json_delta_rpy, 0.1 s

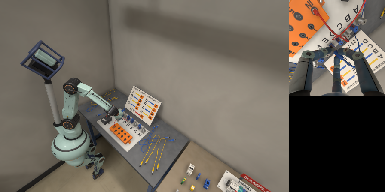R 349 -233 171, 50 19 -84, 79 31 54, 19, tips 0 -25 146, 12 4 146, -13 7 147. Base. Camera -207 -948 1191, 60 48 -64, 67 -74 7

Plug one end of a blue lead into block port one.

{"arm": {"position": {"x": -11.7, "y": -3.8, "z": -14.1}, "rotation": {"roll": 0.7, "pitch": -4.2, "yaw": 0.6}, "grip": 0.03}}
